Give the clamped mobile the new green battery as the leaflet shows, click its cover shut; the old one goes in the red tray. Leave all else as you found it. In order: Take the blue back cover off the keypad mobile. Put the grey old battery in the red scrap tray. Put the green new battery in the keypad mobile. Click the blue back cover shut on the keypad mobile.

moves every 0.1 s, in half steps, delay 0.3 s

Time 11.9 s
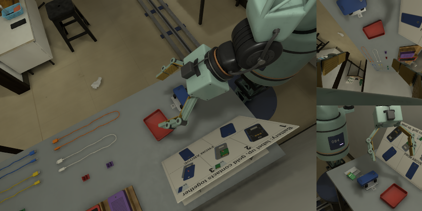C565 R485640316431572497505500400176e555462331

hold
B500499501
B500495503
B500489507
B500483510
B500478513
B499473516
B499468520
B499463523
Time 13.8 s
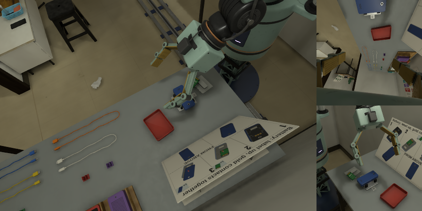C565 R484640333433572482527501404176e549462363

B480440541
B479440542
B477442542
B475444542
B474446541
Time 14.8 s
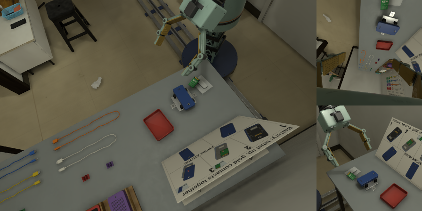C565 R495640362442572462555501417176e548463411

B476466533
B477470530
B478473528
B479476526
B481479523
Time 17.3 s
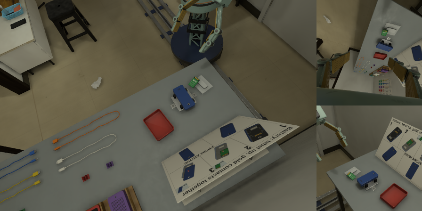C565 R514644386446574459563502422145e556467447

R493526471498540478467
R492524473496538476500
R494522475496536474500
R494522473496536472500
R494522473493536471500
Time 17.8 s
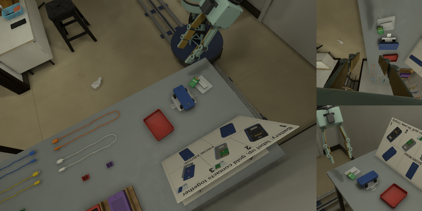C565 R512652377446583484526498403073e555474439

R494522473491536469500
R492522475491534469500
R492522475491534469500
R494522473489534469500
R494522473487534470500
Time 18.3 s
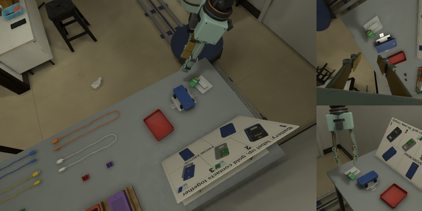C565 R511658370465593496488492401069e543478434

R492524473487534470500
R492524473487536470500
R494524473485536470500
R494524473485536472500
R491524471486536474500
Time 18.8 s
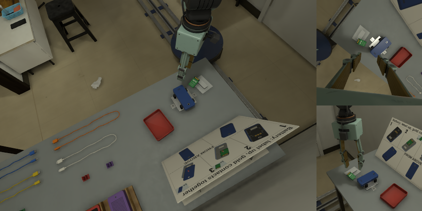C565 R509664362489599495454491412069e529482431

R491526471486536476500
R492522473485534480500
R494522475487532484500
R495518481490526487500
R496512486492518491500
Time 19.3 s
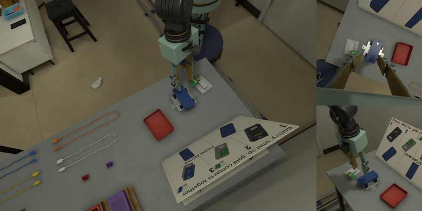C565 R507671353509598484424496435069e516488428

R497506492493512495500
R499504496495506497500
R500502500
hold
R500500500500500500500
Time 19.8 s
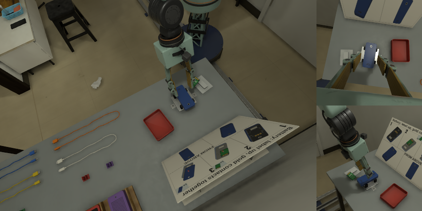C565 R506675348514596474412500453069e511492427

hold
hold
R501516494
R504530487
R506538485
R506534485
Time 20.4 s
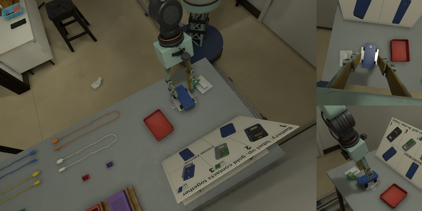C565 R506676347514595473411500454069e511492427

R504526489
R503520493
R501508496
R502506498
hold
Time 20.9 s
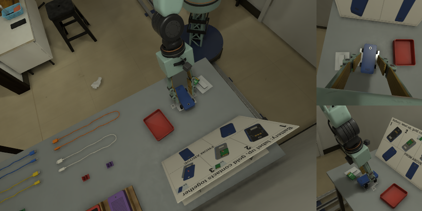C565 R507685344514595473411500454069e510500421

hold
hold
R500500500500500500477
hold
hold
hold
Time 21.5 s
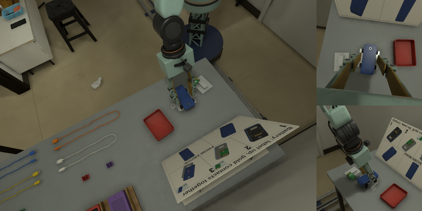C565 R507686344514595473411500454069e511501420

hold
hold
hold
hold
R500486500
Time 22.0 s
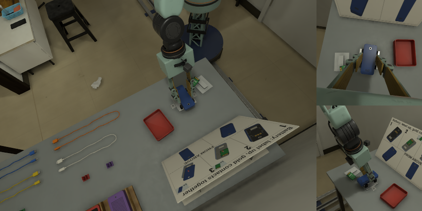C565 R507686344514595473411500454055e511501420

R504474499
R530474495500496500500
R561486490500490500500
R585496488500486500500
R595498487500484500500
R597500484500484500500
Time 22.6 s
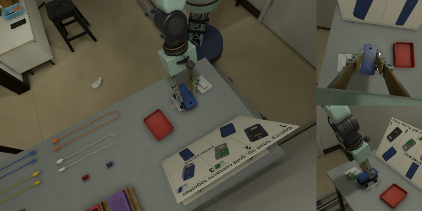C565 R511681343515595473412500452055e513498422

R599500486500484498500
R597504486500482498500
R591514485499484496500
R565536488499490496500
R535556492499494496500
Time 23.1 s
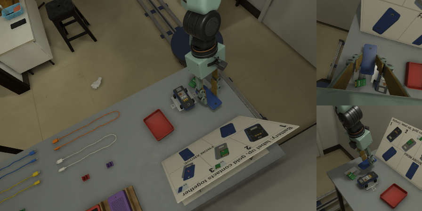C565 R538681339518595476421499439055e529498418

R512554496
R502538498
R498524498498500500500
R496516499
R498508500
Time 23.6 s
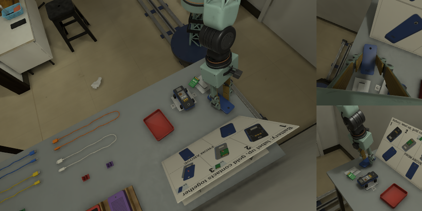C565 R551693337521595478425501433055e537507411

hold
hold
R500500500
hold
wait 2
R500500500500500500513
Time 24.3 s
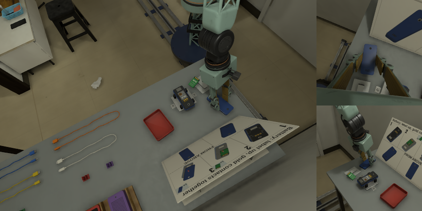C565 R550695337520595477426500433055e537509410

hold
hold
hold
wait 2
R498494502
R495478505
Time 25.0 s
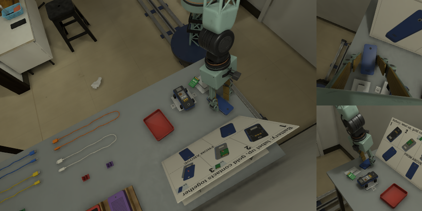C565 R550695337520595477426500433068e537509410

R490456512
R482434517
R469426521500502500500
R443436521500508500500
R421458523502512498500
R406482519502514498500
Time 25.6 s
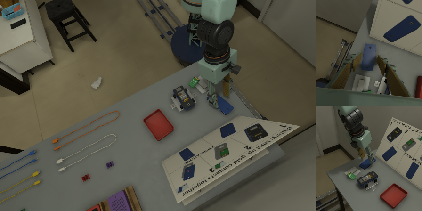C565 R548686339520595477425500433068e536501415

R401498516502516498500
R401504514500518500500
R403502516500518500500
R417500513500514502500
R433504511500512502500
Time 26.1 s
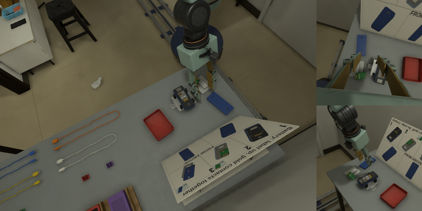C565 R527676345519595474418500443068e522493423

R457506507500508502500
R476506502500504502500
R490506500
R498506500500502502500
R502504500
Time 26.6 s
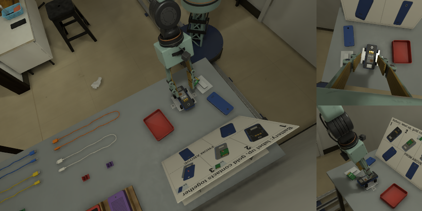C565 R506676348517594471412501453068e509493426

hold
hold
R501512496500500500477
R505526491
R506532489
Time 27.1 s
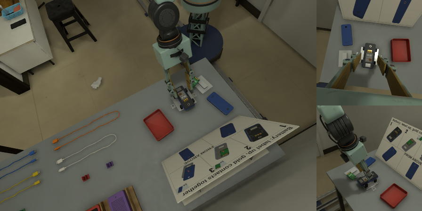C565 R505678348515595471411500454068e509494426

R505526491
R503520493
R503514495
R502508498
hold
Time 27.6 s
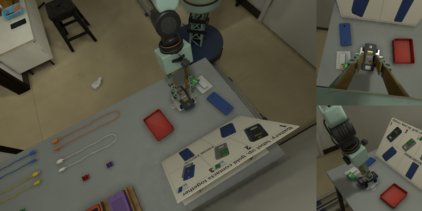C565 R506684346515595472411501454045e509499422

R500502498
hold
hold
hold
R500500500500500500478
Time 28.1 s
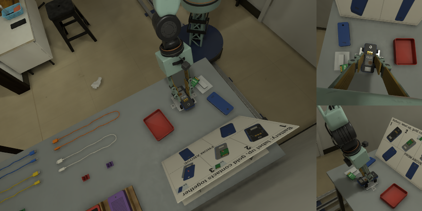C565 R506686345515595471411501454045e509501421

hold
hold
hold
hold
hold
hold
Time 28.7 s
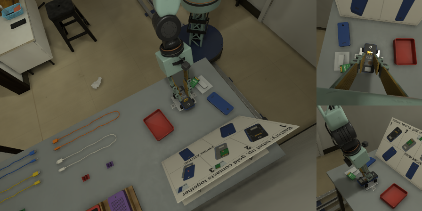C565 R506686345515595471411501454033e509501421

hold
R500486500
R497474496
R481476481
R461488460
R444496444
R437496433
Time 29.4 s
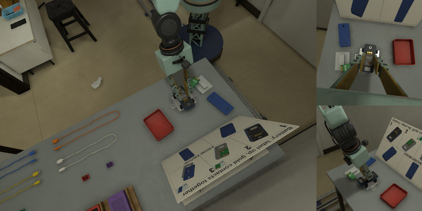C565 R506683345515594471411500454033e509499422

R434498428
R434500428
R436500427
R438502429
R448510440
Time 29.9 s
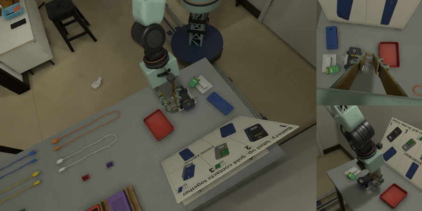C565 R491681330516595473411502454033e501506419

R460518456
R480522475
R495522493
R502514500
R502508500498500500500
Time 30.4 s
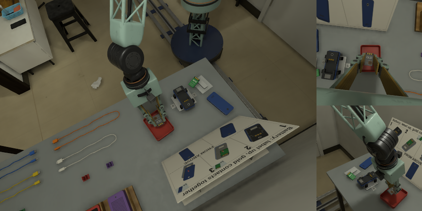C565 R475683313516595473411502454033e493520414

hold
hold
hold
R502516502
R502528502
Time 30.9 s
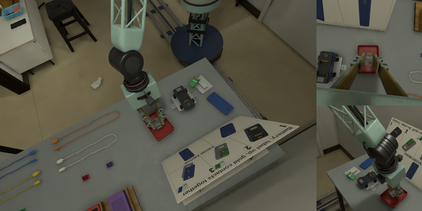C565 R475687312516594471411501454033e492522413

R500534500
R498526500
R500518498
R500512500
R500506500
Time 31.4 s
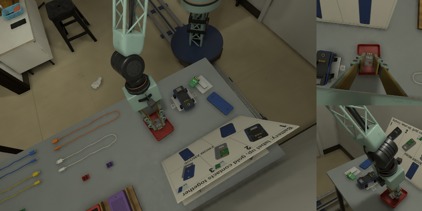C565 R475692312516595472411501454033e492526411

hold
hold
R500500500
hold
hold
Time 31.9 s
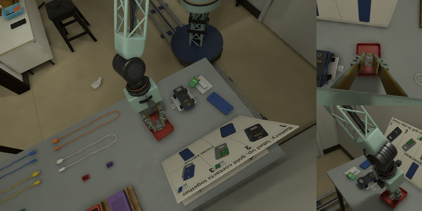C565 R475695312516594471411501454033e492528410

hold
R500500500500500500512
hold
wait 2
R500494502
R497476509
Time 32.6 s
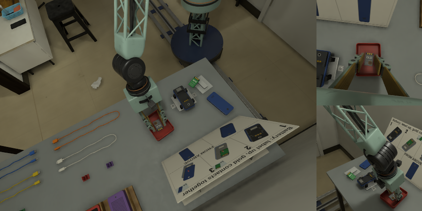C565 R475695312516594471411501454045e492528410

R495454517500498500500
R495432529500490498500
R504432540499476496500
R521456545497460494500
R538484545495448493500
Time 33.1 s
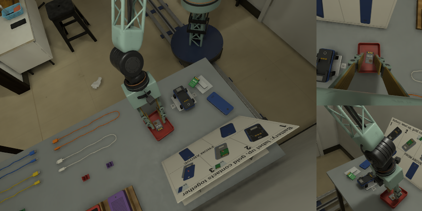C565 R474687315516594471412500453045e492523413

R544498548494440491500
R544498550496438490500
R544500550496438490500
R544502550496436488500
R547502551498436488500
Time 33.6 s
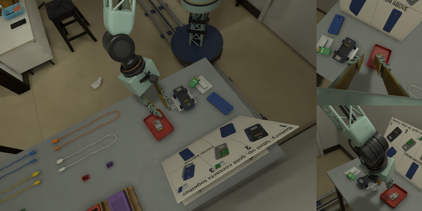C565 R482679327531592476440499420045e489514419

R547504551500438488500
R546502549500438488500
R544500550502436488500
R544502550504436487500
R546504549504436487500
